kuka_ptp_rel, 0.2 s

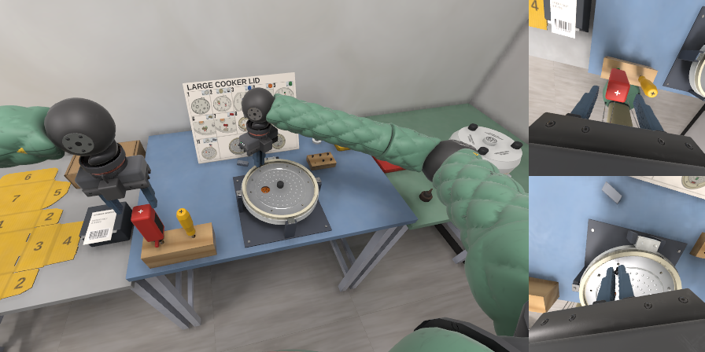R joints 60 37 -68 112 68 -100 40, 696 -90 134, 1 0 -100, 48 -88 0, 8. L joints 94 61 -97 142 -92 86 -96, 493 215 250, 0 0 -100, 6 -100 0, 62. Torso joints 782. Base. Head -10 48. Camera 142 -11 689, 66 -11 -74, -17 -99 0

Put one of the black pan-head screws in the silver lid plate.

R: PTP_REL {A1 -0.02, A2 -0.06, A3 -0.05, A4 -0.07, A5 -0.07, A6 0.02, A7 0.00}
R: GRIP(0.0)
L: PTP_REL {A1 -0.02, A2 0.10, A3 -0.01, A4 -0.02, A5 -0.01, A6 -0.04, A7 -0.12}
